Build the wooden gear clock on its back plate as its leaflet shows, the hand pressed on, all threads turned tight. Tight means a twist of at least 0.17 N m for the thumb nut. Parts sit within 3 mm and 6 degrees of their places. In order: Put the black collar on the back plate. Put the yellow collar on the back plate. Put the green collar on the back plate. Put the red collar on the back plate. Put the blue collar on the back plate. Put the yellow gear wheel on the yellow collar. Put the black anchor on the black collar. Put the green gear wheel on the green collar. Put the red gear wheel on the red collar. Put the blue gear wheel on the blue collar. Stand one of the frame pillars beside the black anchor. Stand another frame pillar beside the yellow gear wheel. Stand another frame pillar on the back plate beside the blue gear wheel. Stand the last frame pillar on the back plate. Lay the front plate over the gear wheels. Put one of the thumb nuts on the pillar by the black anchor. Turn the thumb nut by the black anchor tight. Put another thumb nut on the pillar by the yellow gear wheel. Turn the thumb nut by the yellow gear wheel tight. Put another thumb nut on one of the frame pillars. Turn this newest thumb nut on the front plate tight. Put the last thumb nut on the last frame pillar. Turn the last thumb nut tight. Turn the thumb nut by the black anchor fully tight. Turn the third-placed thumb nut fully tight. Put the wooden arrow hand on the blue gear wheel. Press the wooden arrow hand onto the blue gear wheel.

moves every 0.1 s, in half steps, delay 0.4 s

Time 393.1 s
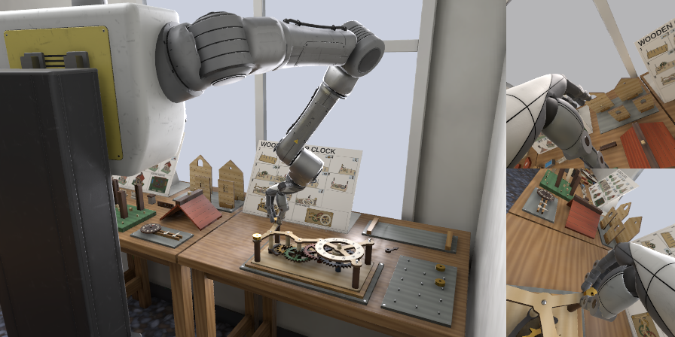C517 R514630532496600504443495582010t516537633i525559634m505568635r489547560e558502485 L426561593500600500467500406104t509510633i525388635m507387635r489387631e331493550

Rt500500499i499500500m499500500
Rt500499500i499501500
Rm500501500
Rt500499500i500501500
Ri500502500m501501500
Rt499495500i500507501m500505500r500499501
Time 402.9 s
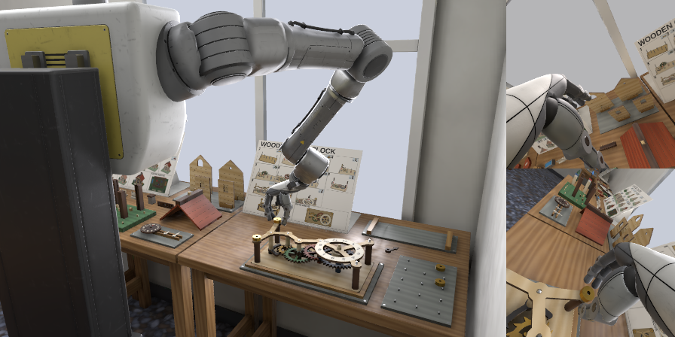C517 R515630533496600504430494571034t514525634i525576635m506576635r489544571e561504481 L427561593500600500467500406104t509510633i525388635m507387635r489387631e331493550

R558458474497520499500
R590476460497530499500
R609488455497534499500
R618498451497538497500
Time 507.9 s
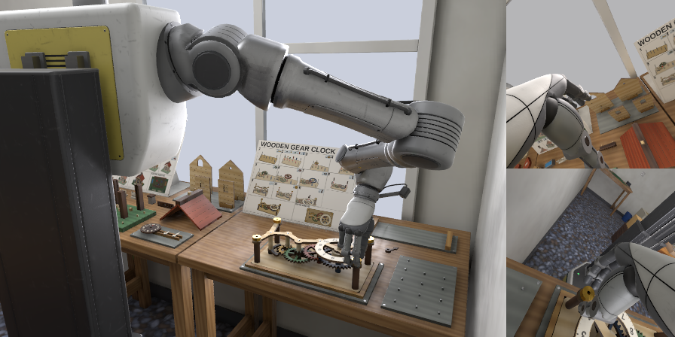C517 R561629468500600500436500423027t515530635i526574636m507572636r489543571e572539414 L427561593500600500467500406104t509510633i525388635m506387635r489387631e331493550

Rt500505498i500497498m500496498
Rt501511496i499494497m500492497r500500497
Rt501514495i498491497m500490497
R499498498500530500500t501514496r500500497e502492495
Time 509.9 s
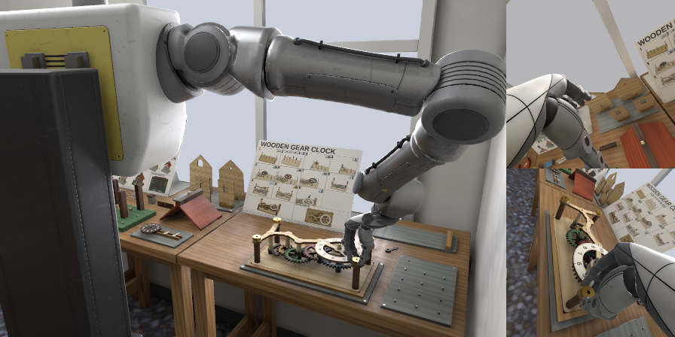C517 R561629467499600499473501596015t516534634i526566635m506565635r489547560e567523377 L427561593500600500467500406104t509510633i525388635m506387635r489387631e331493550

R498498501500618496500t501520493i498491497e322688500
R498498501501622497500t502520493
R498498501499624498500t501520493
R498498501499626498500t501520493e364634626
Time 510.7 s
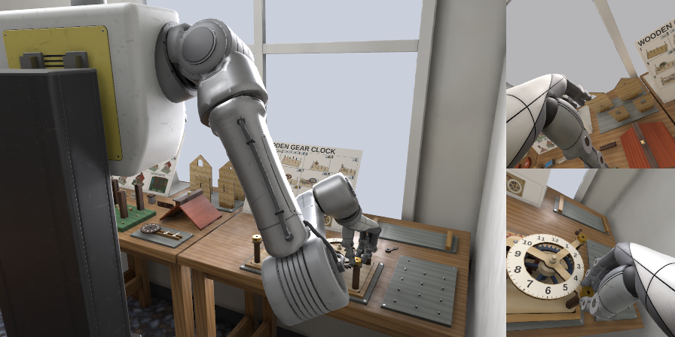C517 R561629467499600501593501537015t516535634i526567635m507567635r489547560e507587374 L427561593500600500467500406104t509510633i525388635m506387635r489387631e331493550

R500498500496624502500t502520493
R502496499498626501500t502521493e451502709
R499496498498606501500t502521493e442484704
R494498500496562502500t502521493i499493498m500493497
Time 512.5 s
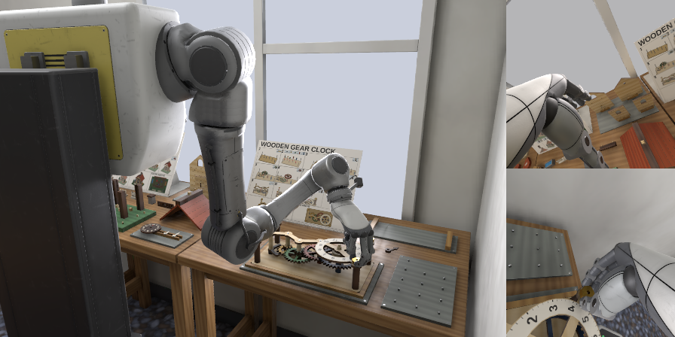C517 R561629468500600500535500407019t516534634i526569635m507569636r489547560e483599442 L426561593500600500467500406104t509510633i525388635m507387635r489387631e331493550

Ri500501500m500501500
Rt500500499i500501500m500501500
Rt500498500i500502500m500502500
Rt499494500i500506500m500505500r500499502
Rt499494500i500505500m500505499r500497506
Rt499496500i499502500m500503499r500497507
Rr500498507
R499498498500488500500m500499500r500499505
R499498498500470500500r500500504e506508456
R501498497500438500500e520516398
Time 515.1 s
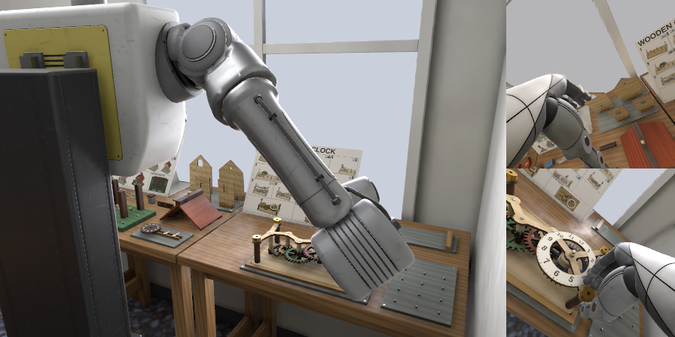C517 R561629467501600499525501597029t515528634i525573635m507573635r489544571e545550361 L427561592500600500467500406104t509510633i525388635m506387635r489387631e331493550

R508496494500440500500i501500500e549446575
R503496497498426501500e516516543
R496496500499404503500
R496494502499388503500
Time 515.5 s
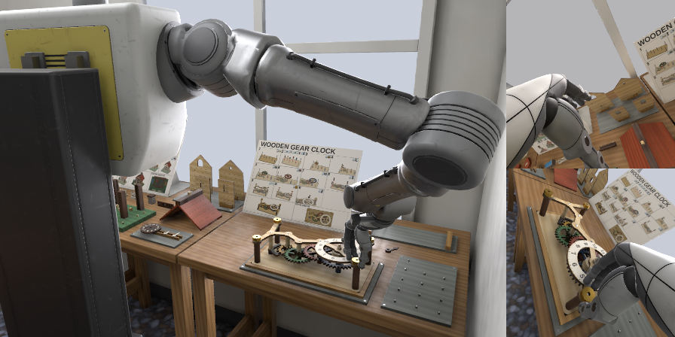C517 R561630467500600499465501594029t515528634i525573635m507573635r489544571e567523378 L427561593500600500467500406104t509510633i525388635m506387635r489387631e331493550

R498494505501384502500
R498494505499384503500
R497496503498384501500
R499494503498416501500
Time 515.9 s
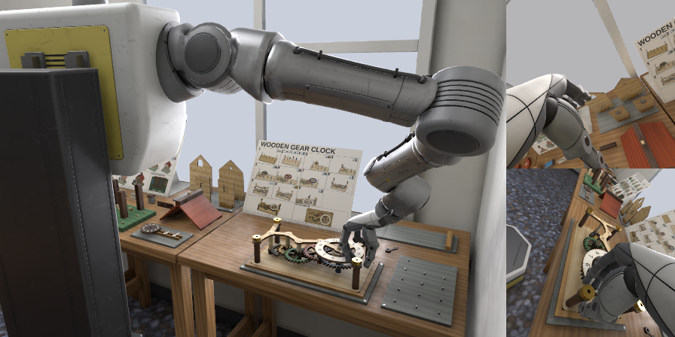C517 R562630466501600500414501552029t515528634i526573635m507573635r489544571e570528387 L427561592500600500467500406104t509510633i525388635m507387635r489387631e331493550

R498496501497460499500
R499496498497490499500
hold
hold
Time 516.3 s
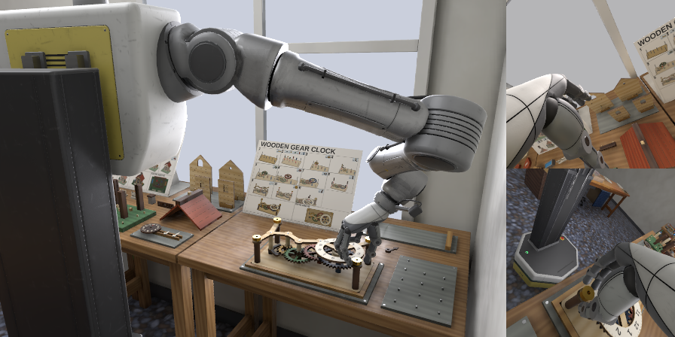C517 R561629467500600501402500480029t515528634i526573635m507573635r489544571e571536402 L427561593500600500467500406104t509510633i525388635m506387635r489387631e331493550

Rt501504500i499496500m500496500
Ri499495500
Rt501504500m500496500
Rt501504500i500501500m500495500
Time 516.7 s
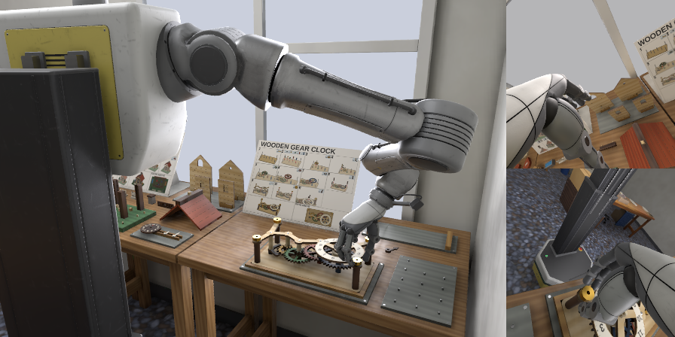C517 R562629467500600500403500476029t515528634i526573635m507573635r489544571e572537403 L427561592500600500467500406104t509510633i525388635m506387635r489387631e331493550

Ri500501500
Rt501503500m500501500
Rt500499500i500499500m500499500
Rt500507498i500495499m500495498r500500499
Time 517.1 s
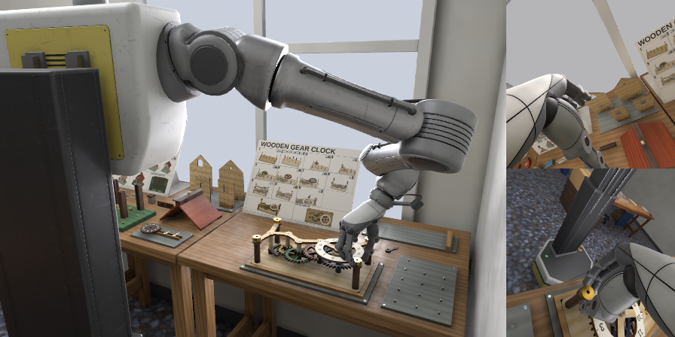C517 R562629467500600499403500476021t515532634i525570636m507569635r489544571e572537403 L427561593500600500467500406104t509510633i525388635m507387635r489387631e331493550

R497498499t501514496i499492498m499491497r500500497
R497498499500502500500t501513496
R497498499500534500500t501512496r500500497
R498498496502578499500t501512496r500500497e496476450
R498498494502608499500t501512496i499493498r500500497
R498498494502618499500t501514496i499492498m500493497r500500497
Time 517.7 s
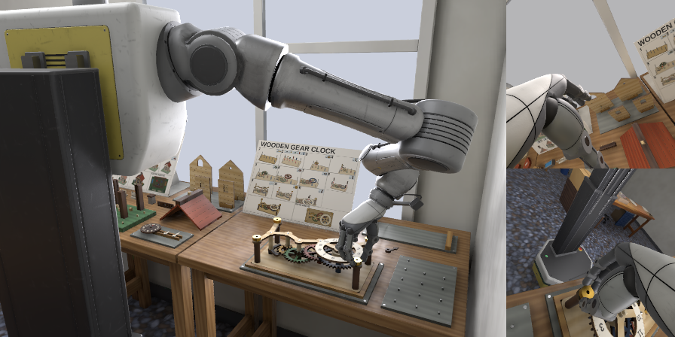C517 R562629467500600499403500476016t516535634i526569635m506567635r489544569e572537403 L427561593500600500467500406104t509510633i525388635m506387635r489387631e331493550

R498498494500614500500t501516495i499491497m500492497r500501497
R498498496500606500500t501518494m500491496r500501497e492448445
R498500496502596499500t501518494r500501497
R497500497502582499500t501517494i498490497r500501497e482486451
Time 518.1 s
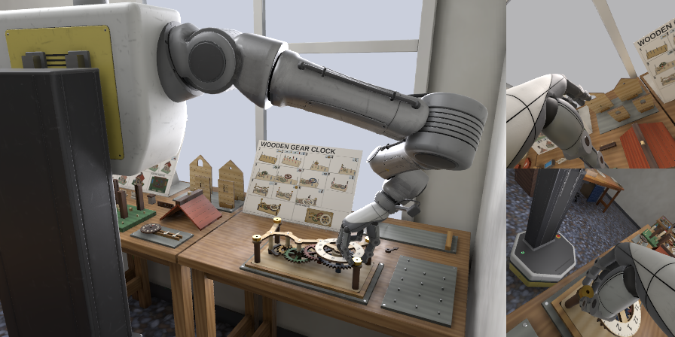C517 R562629467500600499405501531016t516536633i526569635m506566635r489544566e570530390 L427561593500600500467500406104t509510633i525388635m506387635r489387631e331493550

R491498499503572501500t501517494e447554420
R491498499504570500500t501517494m500492497r500501499e408616400
R495498498503580497500t501518494i499492498r500501499e379646401
R497498497501596497500t501519494e360658424
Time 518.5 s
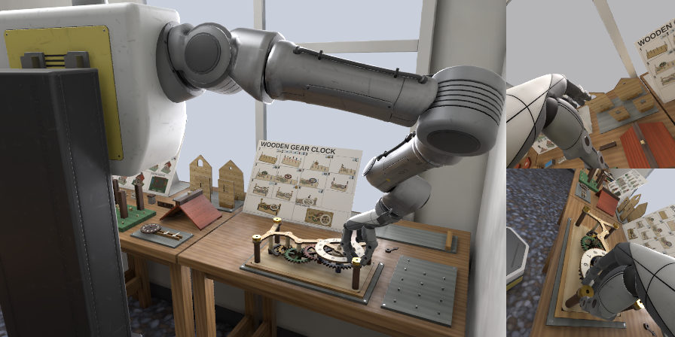C517 R562629467500600498449502586015t516536633i526569635m506566635r489545562e568522380 L427561593500600500467500406104t509510633i525388635m506387635r489387631e331493550

R496498500501610497500t501519494e335676458
R496498500501618497500t501518494i498491497
R497498499498620496500t501518494
R498498501498620496500t500518494
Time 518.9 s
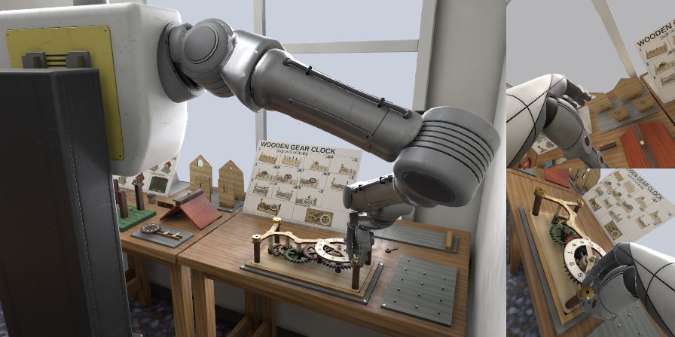C517 R561629467499600499499501600015t516535634i526568635m506566635r489546560e547547362 L427561592500600500467500406104t509510633i525388635m506387635r489387631e331493550

R498498501499622498500t500518494e360628621
R496498502499620498500t500518494
R496498502497620499500t500518494e425576648
R498498501497620499500t500519493e460554649
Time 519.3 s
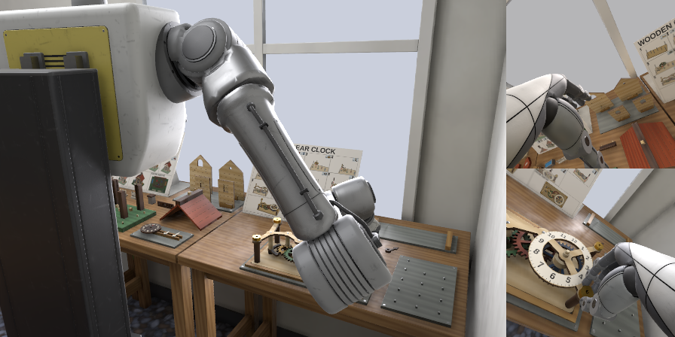C517 R561629467499600500572501570015t516536634i526568635m506566635r489546560e512581368 L427561593500600500467500406104t509510633i525388635m506387635r489387631e331493550

R498498501497620499500t500518493
R500498500497620499500t500519493e475528664
R501496502497620499500t500519494i499492498m500494498e472514678
R504494500498620501500t500519494e450494714
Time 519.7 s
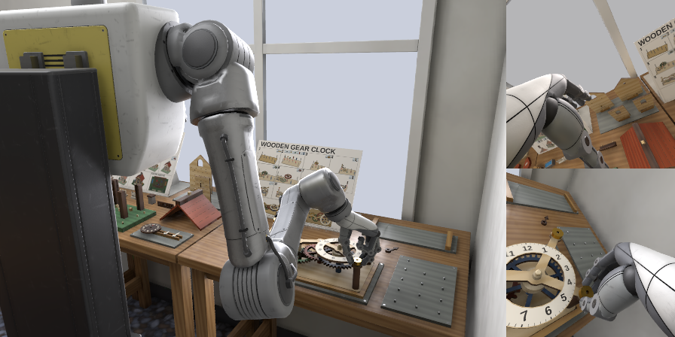C517 R561629467499600502598501483015t516535634i526568635m506565635r489546560e495597395 L426561593500600500467500406104t509510633i525388635m507387635r489387631e331493550

R498496501496590502500t500520493i499493498e449482684
R494500502496544502500t501522493i499495499
Rt500520493i498493498
R498498496498502501500t500518494i498491497m500492497
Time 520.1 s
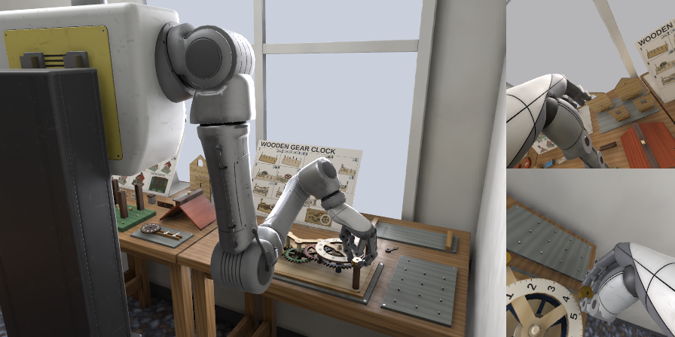C517 R561629467501600502562501421016t516534634i525567635m506565635r489546560e486601430 L426561593500600500467500406104t509510633i525388635m506387635r489387631e331493550

Rt500518494
Rt499515495i499492497m500494497
R500500500t499513496i499495498m500496498
Rt499513496
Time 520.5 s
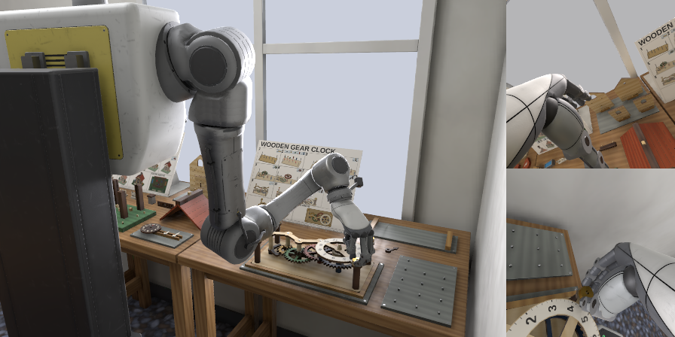C517 R561629468500600501536501407015t516535634i525568635m506566635r489546560e483599442 L427561593500600500467500406104t509510633i525388635m507387635r489387631e331493550

Rt499513496m500495498
Rt499512496
Rt499512496
Rt499512496
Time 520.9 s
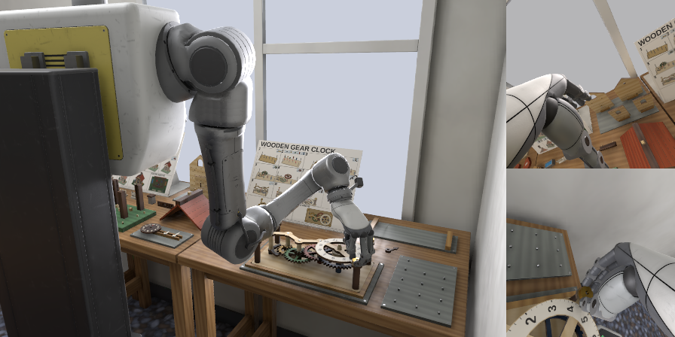C517 R561629467500600500535500406016t516535634i525569635m507566635r489546560e483599442 L426561593500600500467500406104t509510633i525388635m506387635r489387631e331493550

Rt499512496
Rt499512496
Rt499507498i500496499m500497499
Rt500501500i500499500m500499500
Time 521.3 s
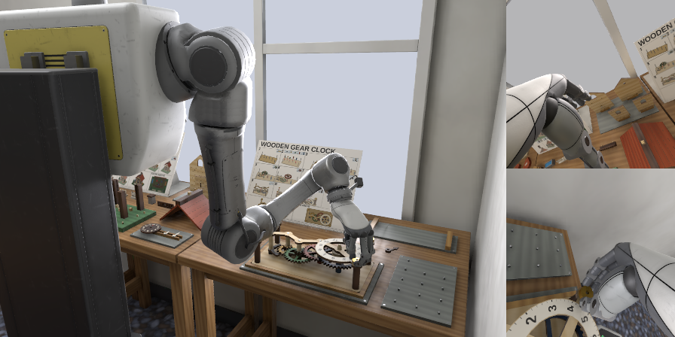C517 R561629467500600500535500406016t516535634i525569635m507566635r489546560e483599442 L427561593500600500467500406104t509510633i525388635m506387635r489387631e331493550

Rt500499500i500501500m500501500
hold
Rt500499500i500501500m500501500
Ri500501500m500501500
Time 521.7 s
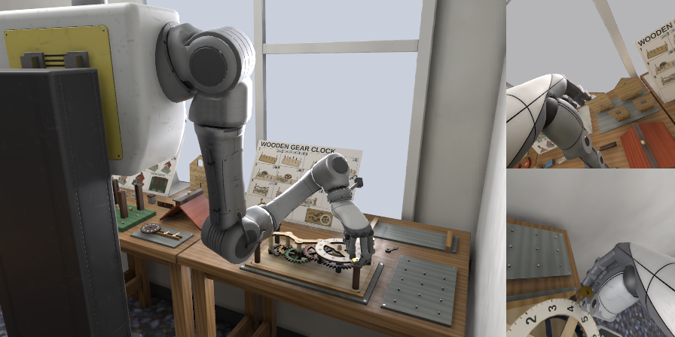C517 R561629467500600500535500406016t516535634i526569635m507567635r489546560e483599442 L426561593500600500467500406104t509510633i525388635m507387635r489387631e331493550

Rt500497500i500504500m500504500
hold
Ri500502500
Rt500498500m500502500r500498505
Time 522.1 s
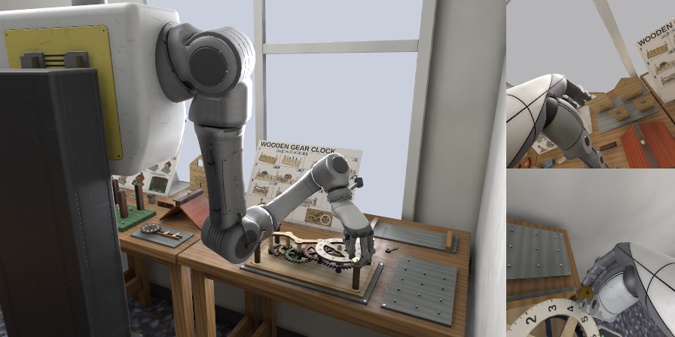C517 R561629468500600500535500406020t516533634i526571635m507568636r489546560e483599442 L426561593500600500467500406104t509510633i525388635m506387635r489387631e331493550

R501498497500494500500t500498500i500499500
R501498497500480500500r500500507e503506471
R500498496502456499500r500499506e516514424
R500500494502424499500r500499506e520516377
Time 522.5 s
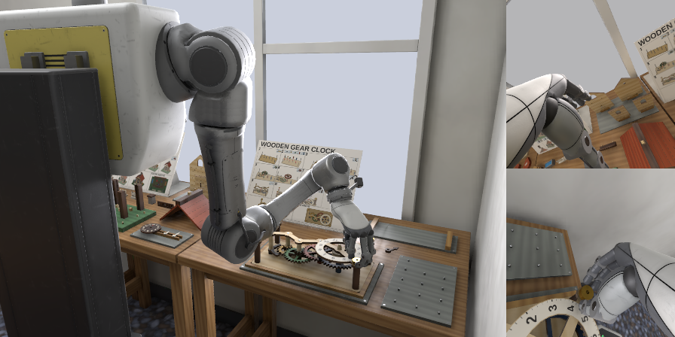C517 R561629468500600500535500406026t515531634i526574635m507572636r489546560e483599442 L427561593500600500467500406104t509510633i525388635m506387635r489387631e331493550

R500500494500398500500
R498500496500386500500t500499501e522496344
R499500498503384501500e565474317
R498500496503384501500e588454312
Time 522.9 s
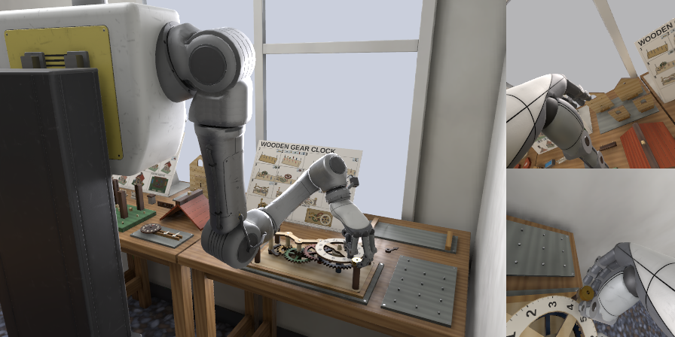C517 R561629468500600500554500416027t515529634i526573635m507573636r489544568e485601428 L426561593500600500467500406104t509510633i525388635m506387635r489387631e331493550

R500500494501382502500
R500500496503382503500e589420348
R499498498503384503500
R499498498503384501500e627378384
